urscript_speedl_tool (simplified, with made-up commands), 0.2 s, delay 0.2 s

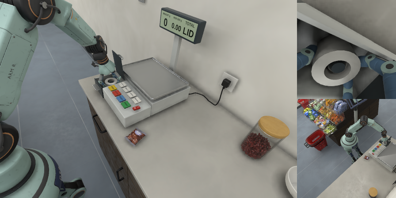R -172 556 766, 25 95 16, 78 -30 55, 59, tips 0 -60 146, 20 15 145, -21 16 145. Camera 619, 4 66 75, 100 -6 0

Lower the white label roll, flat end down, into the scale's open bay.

speedl(in_tool([0.000, 0.000, 0.000, 0.00, 0.00, 0.00]), a=5)
rq_move(113)
set_thumb([0.000, -0.008, -0.001])
set_index([0.014, 0.009, 0.002])
set_middle([0.000, 0.000, 0.000])
